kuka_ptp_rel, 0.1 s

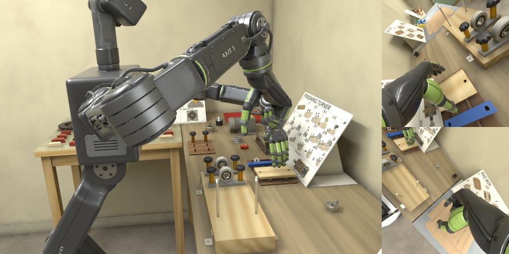R joints 125 68 -97 112 103 -94 28, 384 -295 1171, -32 -11 -94, 90 27 -34, 26, tips 15 18 124, 15 75 126, 7 44 74, -10 40 66, -22 39 60. L joints 76 35 -86 59 119 -68 -76, 562 184 901, 1 0 -100, 0 100 0, 96, tips 15 12 123, 21 -106 124, 4 -106 125, -12 -106 122, -27 -101 104. Torso joints 455. Base. Camera 210 -986 1407, 4 95 -29, 100 -6 -5

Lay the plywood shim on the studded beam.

R: PTP_REL {A1 0.03, A2 -0.13, A3 0.01, A4 0.04, A5 0.02, A6 -0.02, A7 0.16}
L: PTP_REL {A1 -0.03, A2 0.06, A3 0.03, A4 -0.04, A5 0.06, A6 -0.03, A7 -0.11}
